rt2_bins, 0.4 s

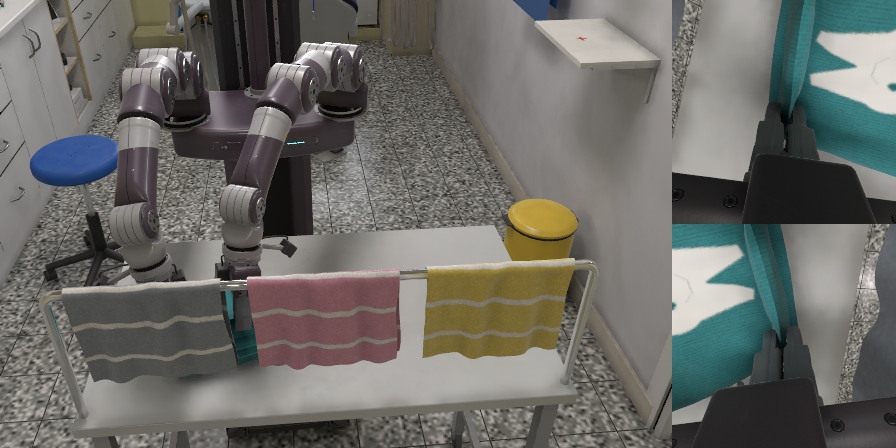R 650 -177 895, 17 18 -97, 96 20 21, 7. L 624 -65 890, 23 -9 -97, -96 -20 -20, 8. Base. Camera 1500 10 1696, -82 9 -57, 12 99 -1

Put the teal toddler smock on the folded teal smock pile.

0 134 129 124 129 127 128 169 134 129 124 128 129 128 169 128 128 128
